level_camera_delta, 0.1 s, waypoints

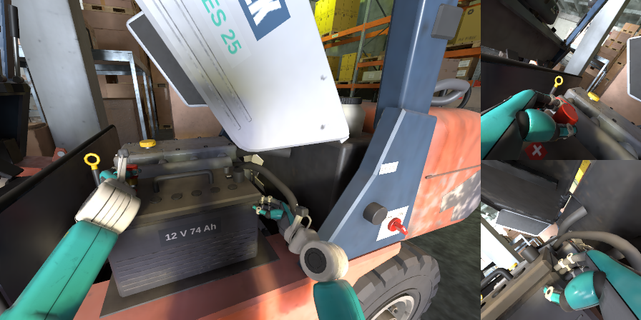R 38 240 367, -92 -11 38, 38 1 92, 22, tips 10 16 81, 14 47 83, 3 50 82, -8 48 80, -19 43 72. L -240 169 392, 18 11 98, 98 -1 -18, 22, tips 7 -19 84, 15 -50 85, 2 -51 85, -8 -70 80, -19 -69 68. Head -20 20. Camera 393, 0 35 94, 100 0 0

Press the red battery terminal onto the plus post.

R499500500500500500486t500507499i500493499m500497499r500499500l500501500 L500501500500500501486t502478493i500511499m501510498 E499504
